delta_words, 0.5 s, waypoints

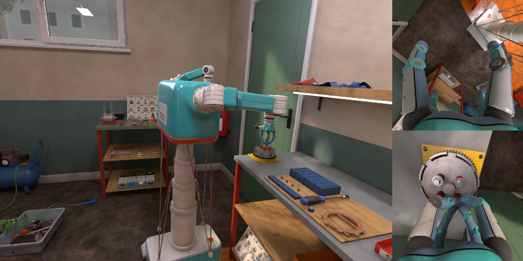R 459 383 1269, 0 100 0, 42 0 91, 8, tips 0 -11 122, 11 0 122, 0 10 122, -11 0 122. L 89 152 1601, 0 100 0, 36 0 -93, 126, tips 0 73 123, 73 0 123, 0 -73 123, -73 0 123. Base. Camera 482, 1 24 97, 100 -3 0

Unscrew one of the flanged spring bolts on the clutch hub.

R up 1 cw 48 open 9t500495501i505500501m500505501r495500501 L right 0 B500500500
